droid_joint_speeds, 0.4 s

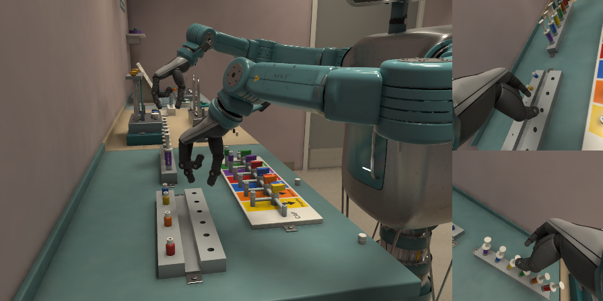R joints 107 45 -86 87 81 -63 45, 632 -195 194, -2 24 -97, 100 10 0, 21, tips 15 22 124, 15 72 125, 6 44 74. L joints 96 47 -87 107 67 -60 36, 555 149 93, 0 0 -100, -87 50 0, 16, tips 15 -25 124, 15 -69 126, 6 -43 74. Torso joints 251. Base. Camera 573 833 335, -10 -96 -26, -99 10 0

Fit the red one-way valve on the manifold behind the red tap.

[0.01, 0.00, 0.00, 0.00, 0.00, -0.01, 0.00, 0.78, 0.000, 0.000, 0.000, 0.000, 0.000, 0.000, 0.000, 0.000, 0.000, -0.01, 0.34, 0.00, -0.45, 0.51, 0.24, -0.91, 0.83, 0.000, 0.000, 0.000, 0.000, 0.000, 0.000, 0.000, 0.000, 0.000, -0.003, 0.000, 0.000, 0.000]
